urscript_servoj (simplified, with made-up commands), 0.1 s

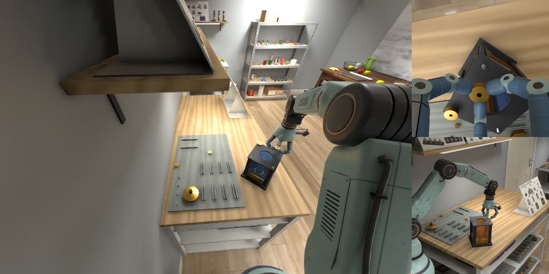R joints 21 29 87 2 60 -162, 509 -197 199, 0 0 -100, -76 65 0, 20, tips 0 -19 132, 15 8 132, -15 9 132. Torso joints 312. Base. Head -5 41. Camera 53 203 712, 75 -6 -66, -8 -100 0
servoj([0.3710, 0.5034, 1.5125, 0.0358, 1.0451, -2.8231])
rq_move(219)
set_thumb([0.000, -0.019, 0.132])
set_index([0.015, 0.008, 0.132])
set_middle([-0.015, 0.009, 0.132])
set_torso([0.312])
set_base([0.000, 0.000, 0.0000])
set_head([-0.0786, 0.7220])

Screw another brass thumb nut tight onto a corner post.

servoj([0.3921, 0.5000, 1.5315, 0.0383, 1.0298, -2.9418])
rq_move(246)
set_thumb([0.000, -0.013, 0.128])
set_index([0.006, 0.003, 0.126])
set_middle([-0.006, 0.003, 0.126])
